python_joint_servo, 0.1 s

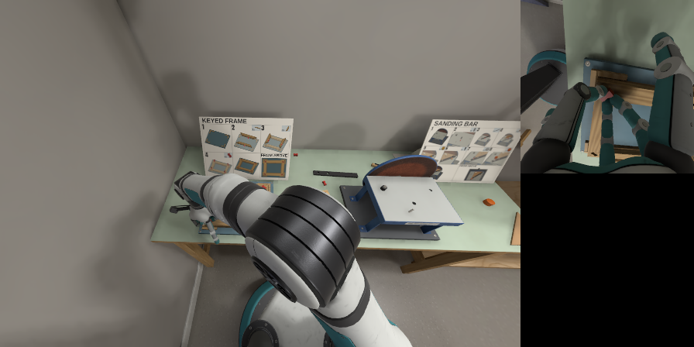R joints -87 35 95 0 50 94, 90 572 49, 0 0 -100, 99 -13 0, 10, tips 0 -14 147, 93 -30 143, 7 10 147, -7 10 147, -94 -31 143. Torso joints 617. Base. Camera -2 236 734, 47 37 -80, 62 -78 0
arm.servo_j([-1.518, 0.607, 1.660, -0.001, 0.868, 1.648])
arm.gripper.move(0.010)
arm.move_thumb(0.000, -0.014, 0.147)
arm.move_index(0.093, -0.030, 0.143)
arm.move_middle(0.007, 0.010, 0.147)
arm.move_ring(-0.007, 0.010, 0.147)
arm.move_little(-0.094, -0.031, 0.143)
torso.move(0.617)
base.move(0.000, 0.000, 0.000)

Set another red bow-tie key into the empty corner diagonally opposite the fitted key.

arm.gripper.move(0.011)
arm.move_middle(0.008, 0.010, 0.147)
arm.move_ring(-0.008, 0.010, 0.147)
